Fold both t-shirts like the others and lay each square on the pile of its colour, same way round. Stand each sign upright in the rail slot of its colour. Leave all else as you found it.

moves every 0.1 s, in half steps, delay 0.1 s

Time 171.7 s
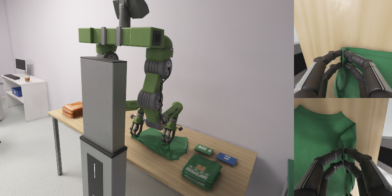C517 R546665530477594473438465430000t519493647i518508648m482505648r482494645e520603482 L486675569476593472562536570000t518507646i518491647m482492647r482509646e442600539

R516520517492500506500 L503502503494500507500
R514518517494500507500 L503502503494500505500
R513518514494500505500 L503502503493500504500
R511516514494500505500 L501502502494500505500
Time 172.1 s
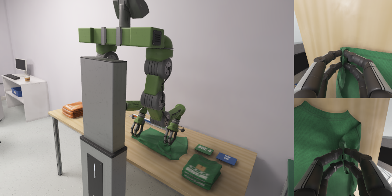C517 R550670535472590467441457432000t519493647i518508648m482505648r482494645e526603491 L487676570472590468559543568000t518507646i518491647m482492647r482509646e447599543

R507510511497500503500 L499502502496500505500
R505504504
R501500498500500500500
hold
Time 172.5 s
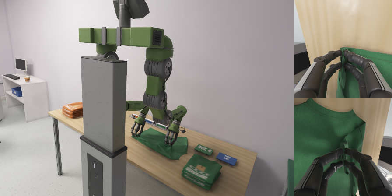C517 R552672537469588465442453434000t519493647i518509648m482505648r482494645e529602496 L487676571469588465558547567000t518507646i518491648m482492647r482509646e450599545

hold
hold
hold
hold
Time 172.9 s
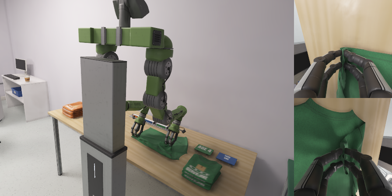C517 R552672537469588464442453434000t519493647i518509648m482505648r482494645e529602496 L487676571469588465558547567000t518507646i518491648m482492647r482509646e450599545

hold
hold
hold
hold
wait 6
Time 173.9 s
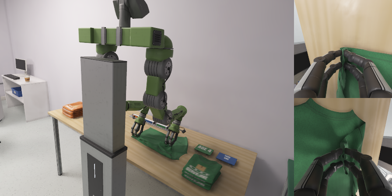C517 R552672537469588464442453434000t519493647i518509648m482506648r482494645e529602496 L487676571469588465558547567000t518507646i518491647m482492647r482509646e450599545

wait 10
Rr500533479
hold
hold
hold
hold
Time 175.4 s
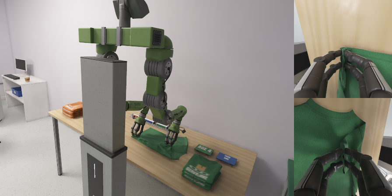C517 R552672537469588465442453434000t519493647i518509648m482506648r482494645e529602496 L487676571469588465558547567000t518507646i518491647m482492647r482509646e450599545

hold
hold
hold
hold
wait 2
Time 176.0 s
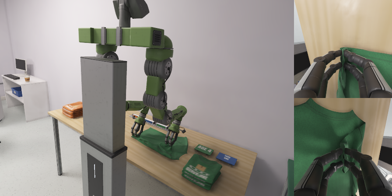C517 R552672537469588465442453434000t519493647i518508648m482506648r482494645e529602496 L487676571469588465558547567000t518507646i518491647m482492647r482509646e450599545

hold
hold
hold
hold
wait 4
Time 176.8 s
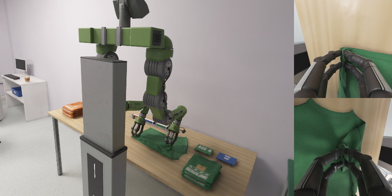C517 R552672537469588464442453434000t519493647i518508648m482506648r482495645e529602496 L487676571469588465558547567000t518507646i518491647m482492647r482509646e450599545

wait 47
Rt500526484
hold
hold
hold
hold
hold
hold
hold
hold
R503502503 L500500500
R508506509 L502500501
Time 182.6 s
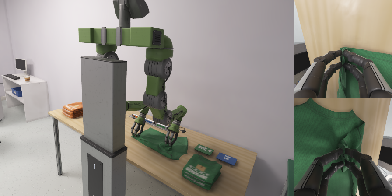C517 R552672537469588465442453434000t519493647i518508648m482507649r482496644e529602496 L487676571469588465558547567000t518507646i518491647m482492647r482509646e450599545

R509508511 L502500501
R511506514 L502500501
R511506512
R507506511 L499500502
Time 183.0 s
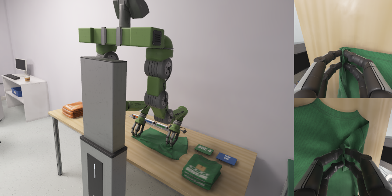C517 R555674540469588464442453434000t519493647i518508648m482507649r482496644e532602499 L488676571469588465558547567000t518507646i518491647m482492647r482509646e450599546

R505504506
hold
R499498498
hold
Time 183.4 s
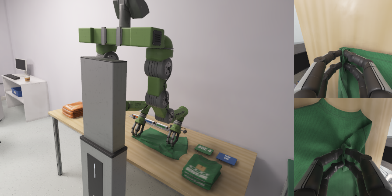C517 R556675541469588464442453434000t519493647i518508648m482507649r482496644e533602501 L488677571469588465558547567000t518507646i518491647m482492647r482509646e450599546

hold
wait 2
R500500500502500499500t500525485i500462475m500461472r500530481 L502498501501500498500t500475486i500538475m500536476r500466478
R501502502503500497500t500513491i500476485m500475483r500517490 L504498501503500497500t500487492i500524485m500523485r500479487
R503504503506500495500t500492498i500502496m500502495r500493500 L501500502506500495500t500507499i500498496m500497497r500503498
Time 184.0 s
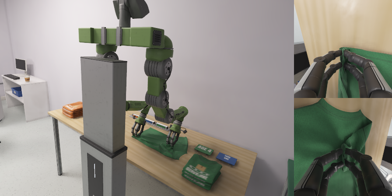C517 R556675541470589465442454433000t519493647i518508648m482507649r482496644e533602500 L488676572469589465558546567000t518507646i518491648m482492647r482509646e450599546

R503502503509500492500t500479500i500519499m500520498r500477502 L501500502509500492500t500520500i500481499m500481499r500519500
R502500501511500491500t500477501i500523500m500523498r500473503 L501500502511500491500t500522501i500478500m500478500r500522501
R502500501512500489500r500478502 L502498501512500489500t500517501i500480501m500479501r500520501
R503500503512500489500t500495501i500508501m500509500r500491501 L501500502512500489500t500506501i500492501m500491501r500508501
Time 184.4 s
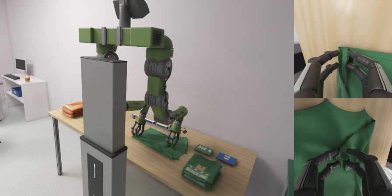C517 R557676542474592470440460431029t519476646i518521646m482521647r482479646e531603497 L489677573474592470561539569030t518524646i518478646m482479646r482522646e448600543

R505502506512500489500i500502500m500502500r500498500 L505500506512500489500t500500501i500498500m500498500
R508500509511500491500t500501500r500501500 L508500509511500491500t500498500i500501500m500502500r500499500
R509500511511500491500 L511498512511500491500
R514500517511500491500 L514500517511500491500m500501500r500499500
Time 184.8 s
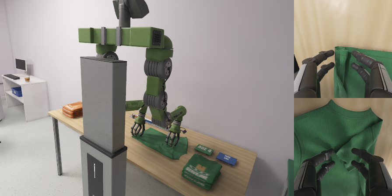C517 R558676543481596478437471428042t519471647i518529647m482530646r482470647e528605494 L490677574481596478563529572043t518529647i518470647m482470647r482530647e444601540

R515500519511500491500 L517500520509500490500
R518500522511500491500 L520498523509500490500
R520500523511500491500 L520500523511500491500
R522498525511500491500 L522500525511500491500
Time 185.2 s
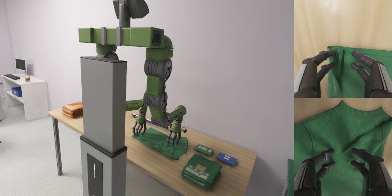C517 R562677548488598485435481426042t519471646i518529646m482529646r482471647e528605493 L494677579487598485565520574042t518529646i518471646m482471646r482529647e443601540

R524498526511500491500 L525498528511500491500
R524500526511500491500 L525498528512500489500
R524500526511500491500 L524498526511500491500
R524496526509500492500 L524496526509500492500
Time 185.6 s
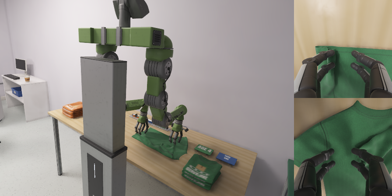C517 R567677554494600493435490425042t519471646i518529646m482529646r482471647e529605494 L500677585494600493566509575042t518529646i518471646m482471646r482529647e444602541

R522494525506500493500 L522496525506500493500
R524490526506500495500 L522490525
R524484526 L523482528503500497500
R525476528503500497500 L525476528
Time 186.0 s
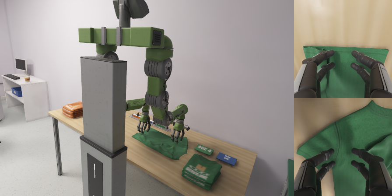C517 R572676560498600498434497425042t519471646i518529646m482529646r482471647e531604497 L505676591498600497566503575042t518529646i518471646m482471646r482529647e447602543

R525474528 L523474528502500499500
R527470529502500499500 L525470528
R525470528502500499500 L524470526502500499500
R514480517 L514480515
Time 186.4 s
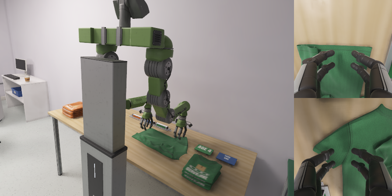C517 R578671566499600499434499425042t519471646i518529646m482529646r482471647e535602503 L510671597499600499566501575042t518529646i518471646m482471646r482529647e452600548

R503492505
hold
hold
L498498499
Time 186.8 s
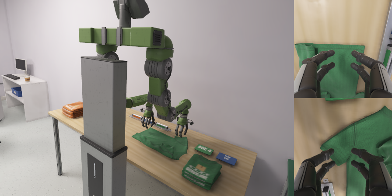C517 R580668569500600500434500425042t519471646i518529646m482529646r482471647e536600505 L512669599500600500566501575042t518529646i518471646m482471646r482529647e454599549

hold
hold
hold
R508500507 L508502509
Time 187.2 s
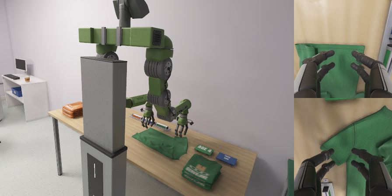C517 R580668569500600500434500425042t519471646i518529646m482529646r482471647e536600505 L512668599500600500566500575042t518529646i518471646m482471646r482529647e454599549

R518504516 L518504518
R526506524 L524508526
R527510527 L525510528
R527510527 L525512528501500498500
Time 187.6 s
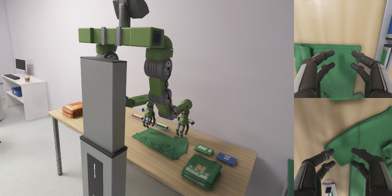C517 R583669572500600500434499425042t519471646i518529646m482529646r482471647e540598509 L515670603500600500566501575042t518529646i518471646m482471646r482529647e458599553

R526512524 L522512525
R522514519 L517514522
R515516513 L513516514
R506518508 L508518509
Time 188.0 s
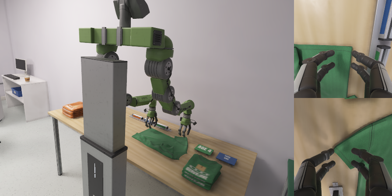C517 R589673577500600499434499425042t519471646i518529646m482529646r482471647e545593516 L521673609500600499566500575042t518529646i518471646m482471646r482529647e463597558

R503518505 L503518503
R501518502 L501518502
R500518500 L499520502
R498518499 L499518502
